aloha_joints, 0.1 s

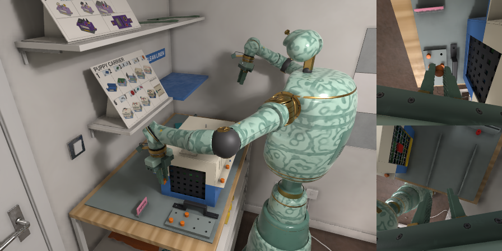R joints 91 44 -61 108 -133 129 148, 443 -182 1278, 16 19 -97, 77 -64 0, 31. L joints 78 89 -85 88 125 -104 34, 331 578 1076, -10 -4 -99, 4 -100 4, 16. Torso joints 459. Base. Camera -286 1127 1728, 59 -67 -45, -76 -65 -1
[1.358, 1.555, -1.490, 1.542, 2.177, -1.809, 0.587, 0.15, 1.581, 0.774, -1.060, 1.891, -2.313, 2.254, 2.575, 0.28, 0.459, 0.000, 0.000, 0.000]

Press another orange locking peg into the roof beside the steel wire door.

[1.448, 1.476, -1.399, 1.521, 2.292, -2.074, 0.849, 0.00, 1.581, 0.775, -1.059, 1.891, -2.313, 2.254, 2.575, 0.28, 0.459, 0.000, 0.000, 0.000]
